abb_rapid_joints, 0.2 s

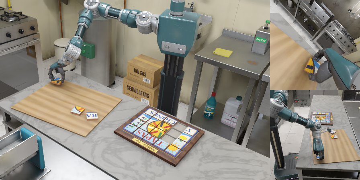R joints 52 100 -85 105 47 -68 117, 311 -605 38, 0 0 -100, -3 -100 0, 49, tips 15 15 124, 24 79 125, 6 79 125, -9 40 59, -21 40 54. Torso joints 764. Base. Camera 1572 273 897, -82 -26 -52, -34 94 6
MoveAbsJ [52.0,100.3,-85.2,105.2,47.2,-68.0,117.0], vmax, fine, tool0;
g_MoveTo 49.0;
Set_thumb [14.8,14.8,124.4];
Set_index [24.0,78.7,125.0];
Set_middle [6.4,78.8,124.8];
Set_ring [-9.5,40.4,59.3];
Set_little [-21.1,39.9,53.8];
Set_torso [764.4];
Set_base [0.0,0.0,0.0];

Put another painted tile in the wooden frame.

MoveAbsJ [52.0,102.5,-84.3,109.4,45.2,-66.7,114.1], vmax, fine, tool0;
g_MoveTo 34.1;
Set_thumb [15.3,30.1,122.4];
Set_index [23.5,71.4,124.1];
Set_middle [6.3,71.2,123.0];
Set_ring [-9.5,41.5,57.0];
Set_little [-20.7,40.0,52.5];
